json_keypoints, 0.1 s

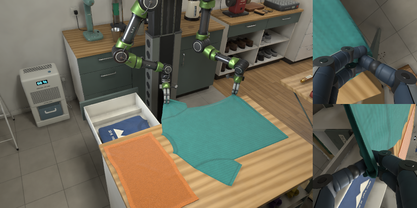R 250 -159 812, 77 -35 -53, 48 -22 85, 0, tips 0 0 138, 12 8 145, -12 8 144. L 376 333 827, 14 -14 -98, -70 68 -20, 0, tips 0 -1 139, 12 -5 145, -12 0 143. Base. Camera 1454 -877 1901, -69 37 -62, 45 89 2
{"right": {"points": [157.2, -116.6, 874.8, 245.2, -156.9, 803.1, 254.8, -161.4, 820.1], "thumb": [0.0, -0.3, 138.3], "index": [11.5, 8.4, 144.6], "middle": [-11.5, 8.0, 144.4]}, "left": {"points": [359.3, 349.6, 944.4, 369.0, 339.4, 824.8, 383.1, 325.7, 828.8], "thumb": [0.0, -0.8, 139.5], "index": [11.5, -5.4, 145.1], "middle": [-11.5, -0.2, 142.6]}, "base": [0.0, 0.0, 0.000]}

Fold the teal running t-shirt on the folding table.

{"right": {"points": [154.9, -117.9, 875.3, 242.4, -158.0, 802.9, 252.0, -162.5, 819.9], "thumb": [0.0, 16.2, 128.3], "index": [11.5, -11.1, 134.4], "middle": [-11.5, -11.2, 134.2]}, "left": {"points": [354.6, 348.9, 944.4, 365.4, 338.7, 824.9, 379.5, 325.2, 829.0], "thumb": [0.0, -18.6, 128.1], "index": [11.5, 15.0, 133.7], "middle": [-11.5, 15.5, 133.5]}, "base": [0.1, 0.0, 0.000]}
